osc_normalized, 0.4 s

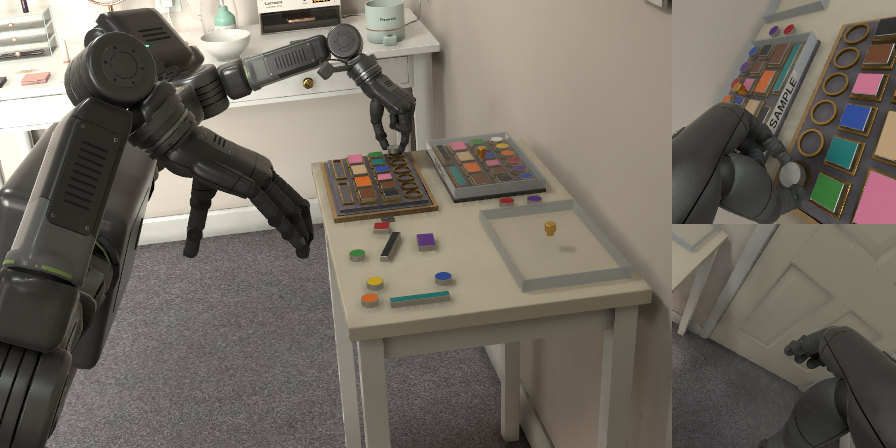R 368 -328 263, 0 0 -100, 100 0 0, 96, tips 15 -12 123, 21 106 124, 4 106 125, -13 107 122, -28 104 102. L 581 483 45, 1 -1 -100, -82 57 -2, 12, tips 15 -27 124, 15 -63 126, 6 -45 63, -10 -42 56, -22 -42 51. Base. Camera 478 -1168 684, -1 90 -44, 100 -2 -8

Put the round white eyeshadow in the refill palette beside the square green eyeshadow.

[0.000, 0.000, 0.000, 0.000, 0.000, 0.000, -1.00, 0.000, 0.000, 0.000, 0.000, 0.000, 0.000, 0.000, 0.000, 0.000, 0.000, 0.000, 0.000, 0.000, 0.000, 0.000, 0.016, -0.009, -0.022, -0.013, -0.013, 0.000, 1.00, 0.000, 0.000, 0.000, 0.000, 0.000, 0.000, 0.000, 0.000, 0.000, 0.000, 0.000, 0.000, 0.000, 0.000, 0.000, 0.000, 0.000, 0.000]
